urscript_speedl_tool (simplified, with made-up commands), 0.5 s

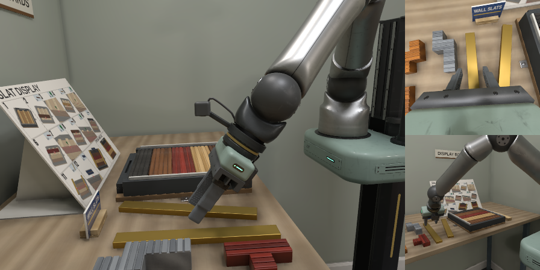R -16 238 470, -59 81 -3, -4 0 100, 48. Base. Camera 1150, -1 23 97, 100 3 0

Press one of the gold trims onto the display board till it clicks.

speedl(in_tool([-0.041, -0.002, 0.050, 0.00, 0.00, 0.00]), a=5)
rq_move(144)
set_base([0.000, 0.000, 0.000])
